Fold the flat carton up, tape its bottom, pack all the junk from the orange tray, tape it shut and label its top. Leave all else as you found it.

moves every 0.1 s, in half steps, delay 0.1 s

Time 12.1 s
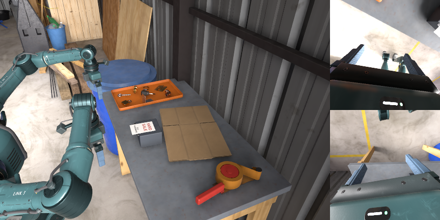C534 R438656411500600501444499583110e446614337 L413660522500600500555500416110e339616519

hold
R500496500 L500496500
R500488500e500488500 L500488500e500488500
R500478500e500476500 L500478500e500476500
R500468500e500466500 L500468500e500466500
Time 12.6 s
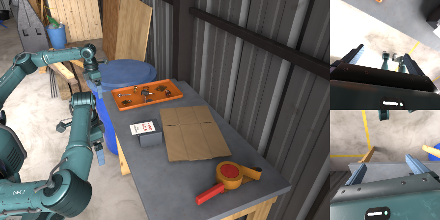C534 R438654411500600501444499583110e446613337 L413658522500600499555500416110e339615519

R500458500e500460500 L500458500e500460500
R500448500e499456501 L500448500e501456499
R500450500e499456501 L500450500e501456499
R500456500e500458500 L500456500e500458500
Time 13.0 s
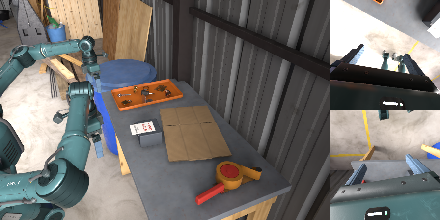C534 R438644411500600501444499583110e446605337 L413648522500600500555500416110e339606519

R500462500e500460500 L500462500e500458500
R500460500e500460500 L500460500e500460500
R500460500e500460500 L500460500e500460500
R500460500e500460500 L500460500e500460500
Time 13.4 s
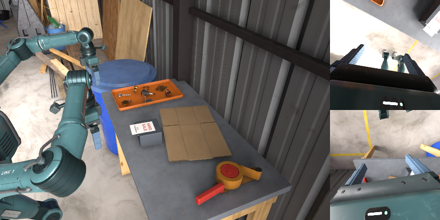C534 R438635411500600501444499583110e446596337 L413639522500600499555500416110e339597519

R500462500e500460500 L500462500e500460500
R500460500e500458500 L500458500e500460500
R500460500e500460500 L500460500e500460500
R500460500e500460500 L500462500e500460500
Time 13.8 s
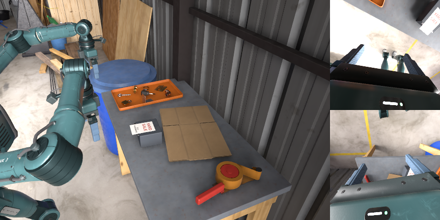C534 R438627411500600501444499583110e446587337 L413630522500600500555500416110e339589519

R500460500e500460500 L500462500e500460500
R500460500e500460500 L500460500e500460500
R500462500e500462500 L500462500e500462500
R500464500e500464500 L500462500e500464500
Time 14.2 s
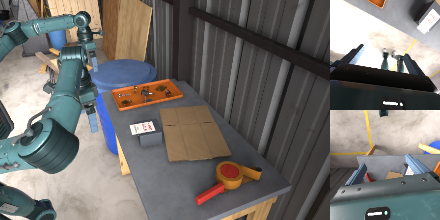C534 R438618411500600501444499583110e446578337 L413622522500600500555500416110e339580519

R500464500e500462500 L500462500e500462500
R500462500e500462500 L500462500e500462500
R500464500e500464500 L500464500e500464500
R500470500e501466499 L500470500e499466501
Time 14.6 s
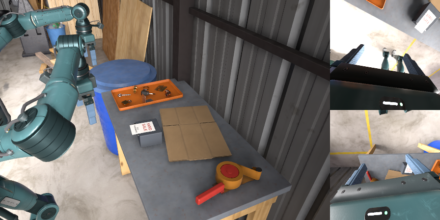C534 R438610411500600501444499583110e446570337 L413614522500600500555500416110e339572519

R500480500e501472499 L500482500e498472504
L500492500
hold
hold
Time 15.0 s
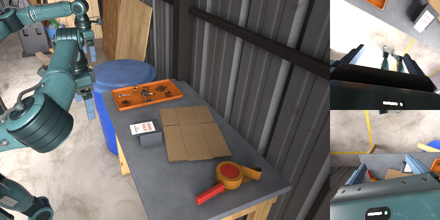C534 R438607411500600501444499583110e446565337 L413610522500600500555500416110e339566519

hold
hold
hold
R499500501501500501500
R493502507503504506500
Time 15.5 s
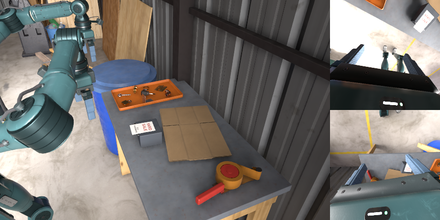C534 R438607411500600501444499583110e446565337 L413610522500600499555500416110e339566519

R484506512505508512500
R475508517509510516500
R466508523513514523500
R458508531514520530500
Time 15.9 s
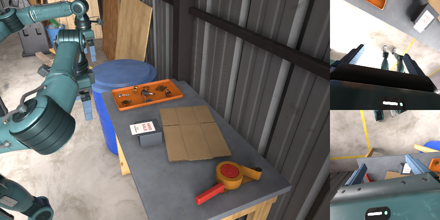C534 R435608414493600505449492585110e447566337 L413610522500600499555500416110e339566519

R450504537515524537500
R444498543516528545500
R440490547516534553500
R440480550514540560500
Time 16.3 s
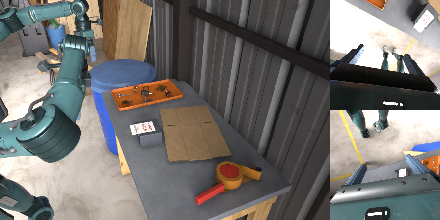C534 R424608421469593519469471590110e448571337 L413610522500600499555500416110e339566519

R444468554511546568500
R451454556508550574500
R465442559504554581500
R480432561499558591500
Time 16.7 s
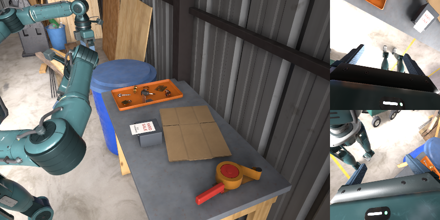C534 R412602432439567542517460590110e450578336 L413610522500600499555500416110e339566519

R501424564493558599500
R524422562487558604500
R547420560482556608500
R564426558480554611500
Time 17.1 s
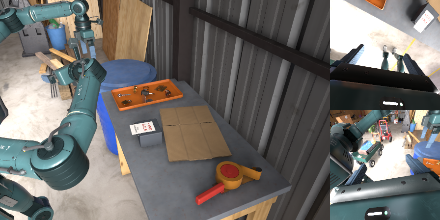C534 R412586446431521569570499571110e451586334 L413610522500600500555500416110e339566519

R578434556478550612500
R585446552475546615500
R588456549475540615500
R586468546475538615500
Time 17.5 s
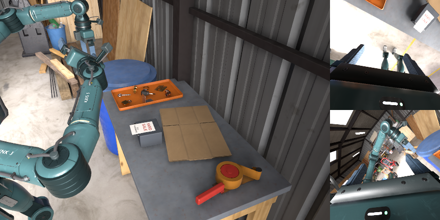C534 R428572458459487590562569538110e451591334 L413610522500600500555500416110e339566519

R579480542477536614500
R572492537477534611500
R564510531478534607500e506484530
R556522522479536601500e506484530
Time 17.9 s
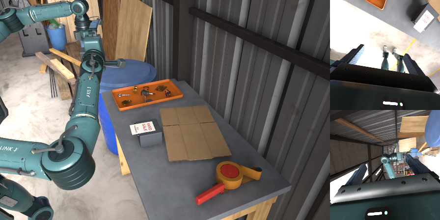C534 R445568467497486599492599514110e453590339 L413610522500600500555500416110e339566519

R549536512479538598500e504484529 L500500500
R540548502477538594500e503484527
R530558491476542590500e502480526
R522560480475544582500
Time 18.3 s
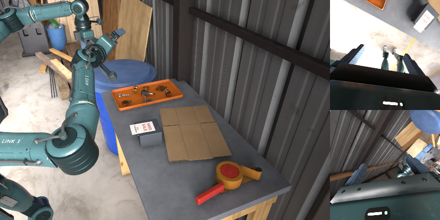C534 R456575470526512596429570510110e453587345 L413610522500600500555500416110e339566519

R513564469475544577500
R504564463476546571500
R498564456472546564500
R494558449472544555500
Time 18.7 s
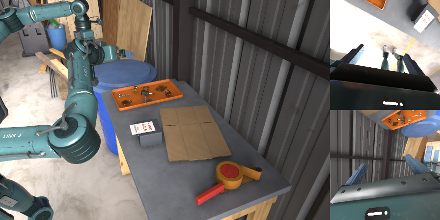C534 R459589464538547580408524529110e454584349 L413610522500600500555500416110e339566519

R491552443471542548500
R493546439471540543500
R493542439473538536500e500498511
R491536440473536530500e501504510
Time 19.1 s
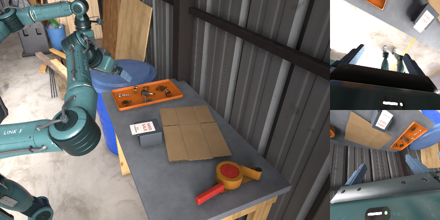C534 R457600452536575555417499555110e453581352 L413610522500600500555500416110e339566519

R491530443475532526500e501504507
R491524449478528523500e501506504
R492518456479522519500
R493514460481518515500
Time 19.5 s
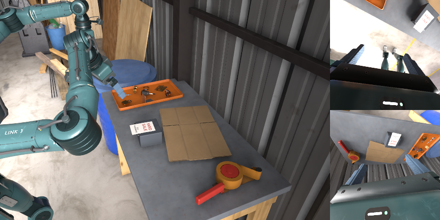C534 R455607440530590532433496574110e454582353 L413610522500600500555500416110e339566519

R494510467484516512500
R495506474488512508500
R498504483491508505500e501506504
R499502490
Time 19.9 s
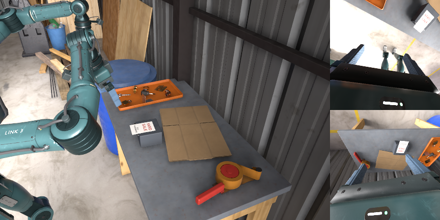C534 R454609433524595518443499582110e454582353 L413610522500600499555500416110e339566519

hold
hold
R497508503499502501460
R492548515497508508460
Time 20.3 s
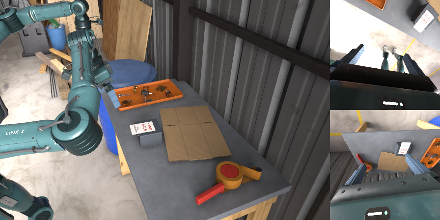C534 R454609431523596515444500583110e454583354 L413610522500600500555500416110e339566519

R486592529495514515460
R486616538494514517465
R484616539495512513500
R483616537495510510500e498548537
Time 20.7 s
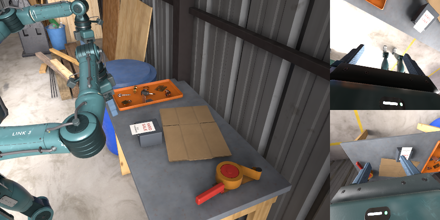C534 R451626436515598510451498587077e454590359 L413610522500600500555500416110e339566519

R483614537495510510500
R486614538495510510500
R486614538495510510500
R483616537492514512500
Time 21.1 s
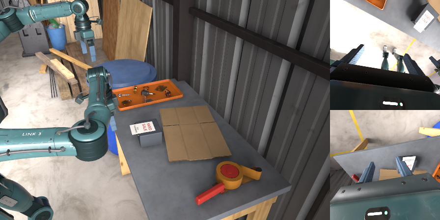C534 R448650445508599505458499591060e453602368 L413610522500600500555500416110e339566519

R483606535492516515500
R489566521495512510500
R497520506
R500500500
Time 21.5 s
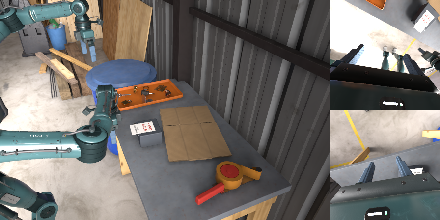C534 R445671451500600500468500595060e450613377 L413610522500600499555500416110e339566519

hold
hold
B505502498
B514505495
